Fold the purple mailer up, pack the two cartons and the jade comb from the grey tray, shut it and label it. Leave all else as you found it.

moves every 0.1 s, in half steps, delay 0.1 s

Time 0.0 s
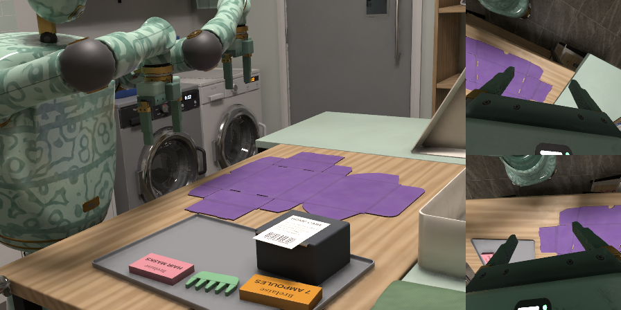C516 R454575566499600500544500590110e434526496 L499563654500600499544501590110e478531589

hold
B500502499
B500509497
R499500502 L499500502 B501518494
B501526491
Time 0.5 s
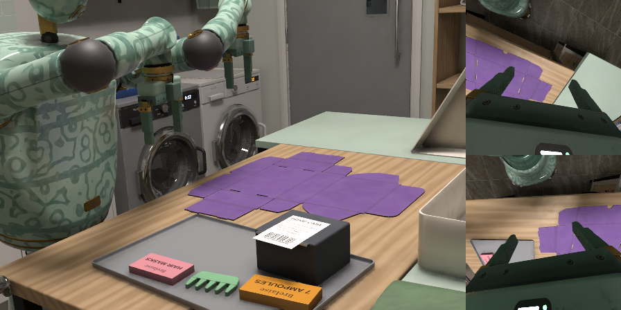C516 R455575568500600501545500589110e435526499 L501563656500600500545500589110e480531592

B501534488
B501541485
B502546483
B502551482
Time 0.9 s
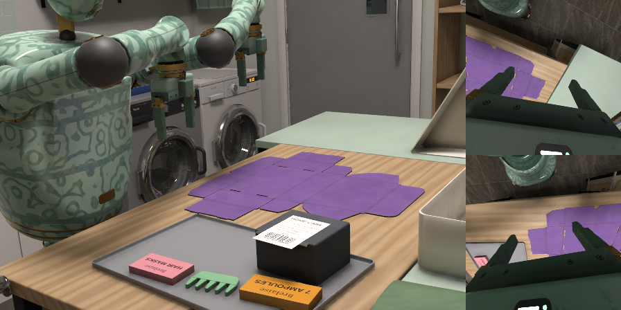C516 R463575580500600501549500587110e439526512 L512563666500600499549501587110e489531603

B502553481
R499498502 B502555480
B502555480
B502554481
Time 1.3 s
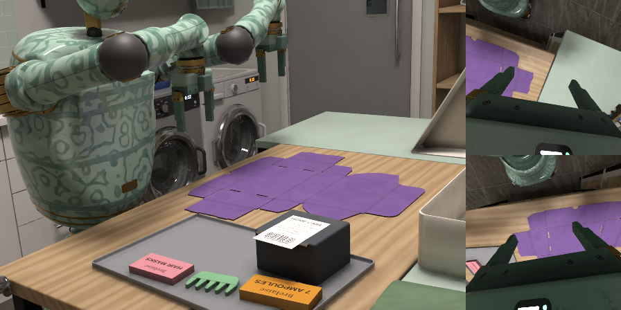C516 R474575596499600500554500584110e446526529 L528563679500600499554501584110e501531617

B502551482
B502547483
B502542486
B501536488
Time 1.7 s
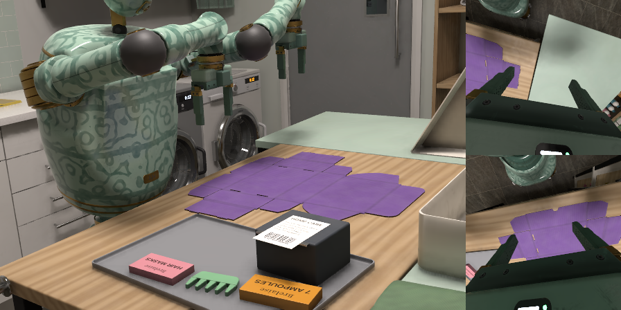C516 R483575608499600500558500582110e451526541 L542563688500600499558501582110e509531626

B501527490
B501518493
B500510497
hold
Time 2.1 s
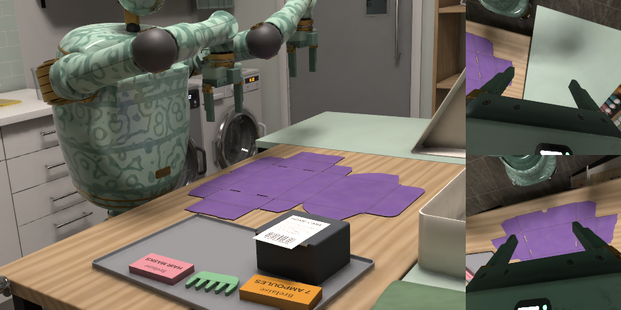C516 R488575615499600500560500580110e456526550 L549563693499600499560501580110e517531633

hold
hold
hold
hold
hold
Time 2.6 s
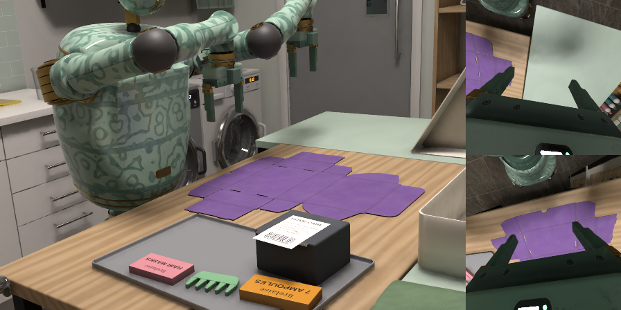C516 R488575615499600501560500580110e456526550 L549563693500600499560501580110e517531633

hold
hold
L498498506502500501500
L498494516506500502500
L497490528510498501500e512514508
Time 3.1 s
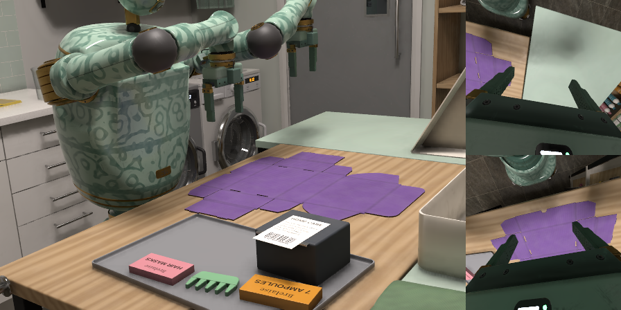C516 R488575615499600501560500580110e456526550 L549562695499600501560499580110e517531634

L494486536516496502500e516520510
L492480545520496503500e521524516
L488474553526496505500e524532519
L484468558529496508500e529540524
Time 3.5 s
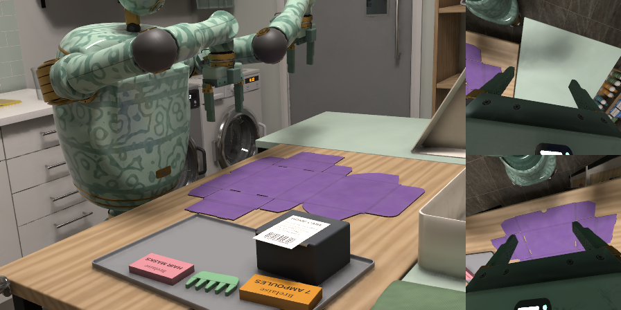C516 R488575615499600501560500580110e456526550 L548559703497599514558491581110e521534636

L481458561535496509500e530542529
L477448562540494513500e528546533
L471440561544494514500e531554539
L467430553549492517500e530560543
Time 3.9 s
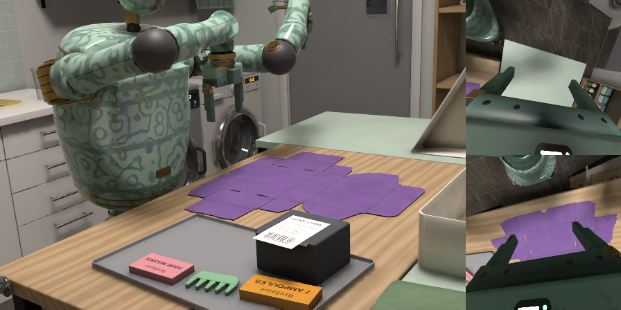C516 R488575615500600501560500580110e456526550 L543547718487589544556470577110e529546645

L466418541554490523500e528564549
L467410524557490526500e524566556
L464404505562488529500e520572563
L466402480566484532500e516574571
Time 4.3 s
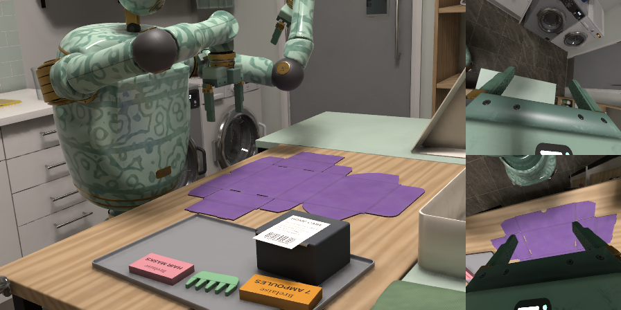C516 R488575615499600501560500580110e456526550 L536530724471564572558452566110e533556653

L473404453569482535500e512574578
L479416424573480536500e506572585
L487434395577476537500e498570591
L496460370579472538500e491564595
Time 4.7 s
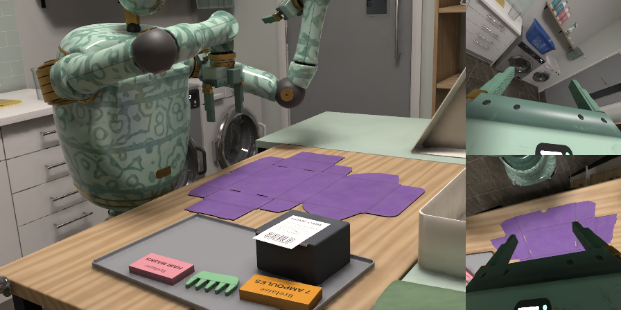C516 R488575615499600501560500580110e456526550 L531509708448500585567437541110e535575674

L500492349581468538500e485558600
L490522315584452541500e482548599
L466546275576420539500e482532580
L450564256558394524500e488518553
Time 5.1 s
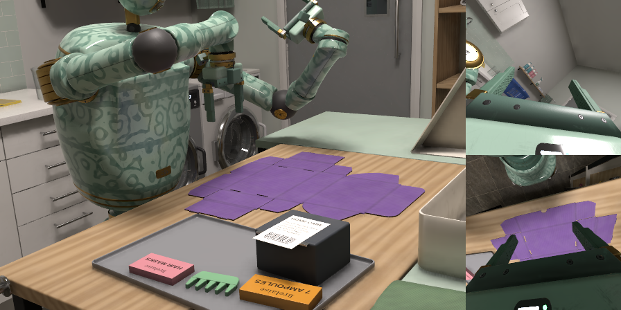C516 R488575615499600501560500580110e456526550 L529510674436444552575439528110e532584690

L454582266539386500500e494506531
L468606276527386478500e499498520
L469632284512388449500e511484507
L458638312490406416500e523462490
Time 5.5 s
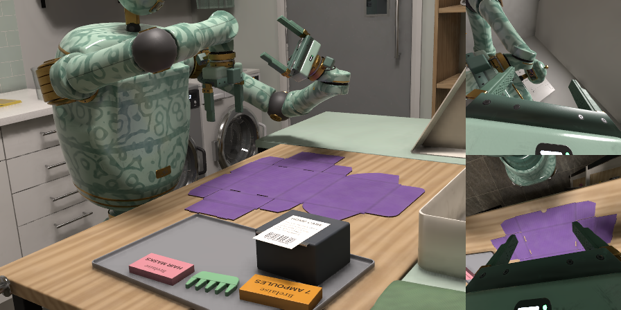C516 R488575615499600500560500580110e456526550 L519535616422448466522426563110e531586697

L444610369469444394500e536438473
L442586414459476385500e539422465
L457580439455494382500e537416464
L481578455455508384500e530412467
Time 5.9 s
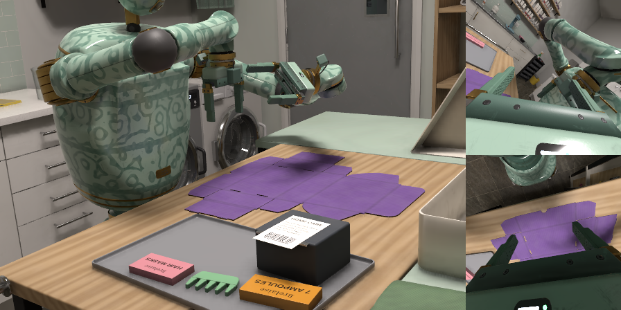C516 R488575615499600500560500580110e456526550 L508556593413505451453462580110e539571689

L502576469456518389500e524412473
L520572487462528394500e518416480
L533572509474538404500e512424487
L542568528484544413500e508430494
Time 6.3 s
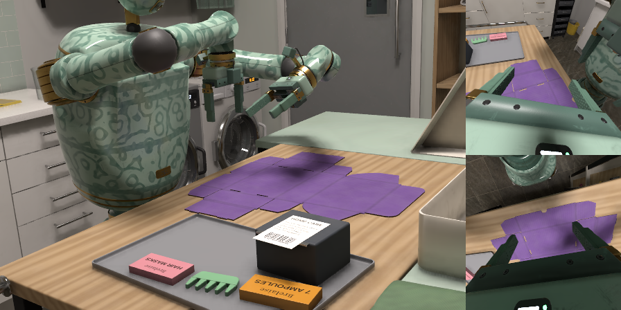C516 R488575615499600500560500580110e456526550 L511574590429557458466524591110e543554684

L547562540492548421500e503438495
L553552550502548430500
L556542553508546440500
L558530553510544449500
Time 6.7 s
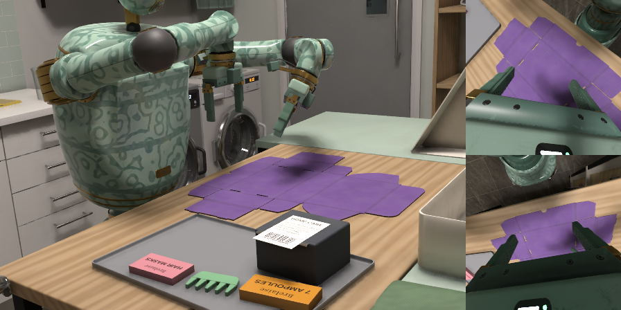C516 R488575615499600500560500580110e456525550 L521585599454585476511533594110e543544684

L557520551512540456500
L552512545514534462500
L545506539515528469500
L539502533513524475500
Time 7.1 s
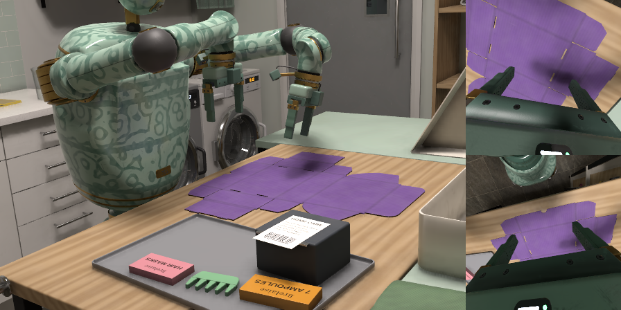C516 R488575615499600501560500580110e456526550 L535590610482598495548513587110e543533685

L532498527512520480500e498484501
L525496523508514486500e499492502
L517498515507510489500
L506498508
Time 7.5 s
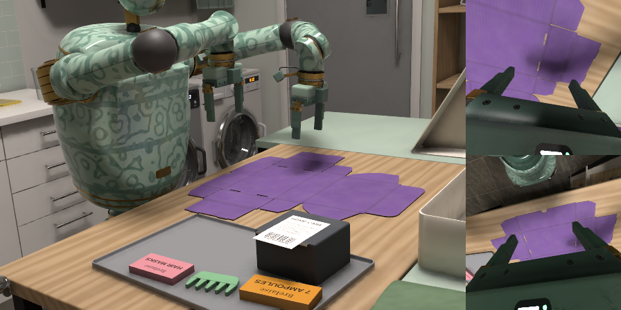C516 R488575615499600501560500580110e456526550 L542590615494600504559501580110e542530686

L499498502
hold
hold
R494518500500528500460 L476528473503500505466
R487538503500558500460 L454556446508500508500
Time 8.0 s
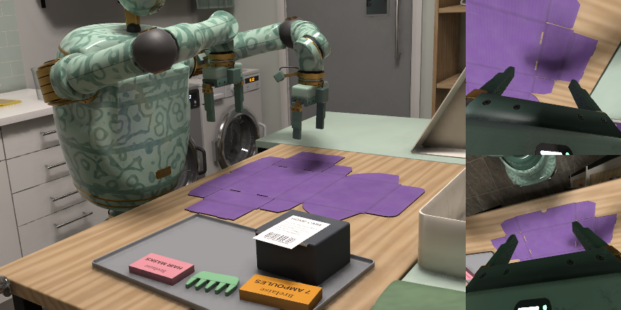C516 R488575615499600501560500580110e456526550 L542590615494600504560500580110e542530686

R484544500500566500460 L452564441510500509500
R485542500500566500460 L459558452506500508500
R484542504500566500460 L474552474503500505500
R484542504500568500470e502552494 L488548491
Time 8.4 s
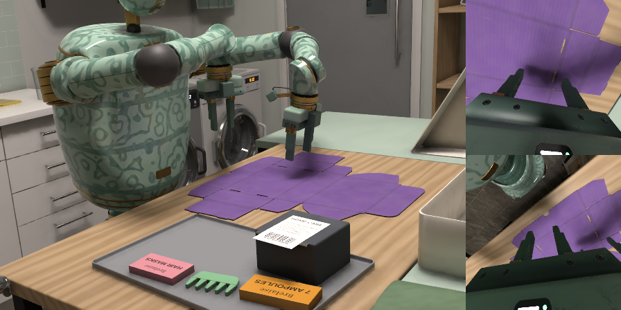C516 R485585615499600500593500538016e457536549 L531604603487599511560499580076e540539669

R485542502501566498500e501554498 L497534497
R485544502501566498500e499550498 L499520498
R485544502498566499500e498550499 L500514500
R485544502500566500500 L499514502
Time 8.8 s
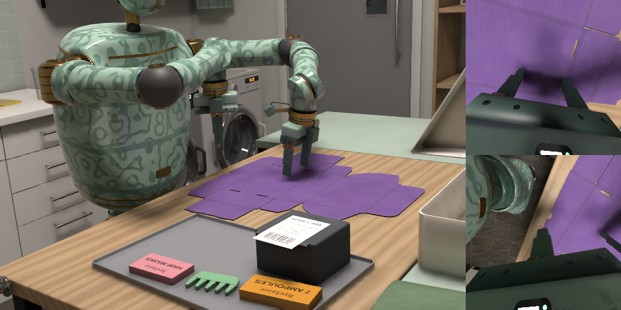C516 R483594615500600501600500494000e457545548 L531611602487598511560499580076e540542668

R487548503500566500500 L499514502
R487552503500560500500 L499514502
R489550503500540500500 L502512507
R496544501500518500500 L507512512
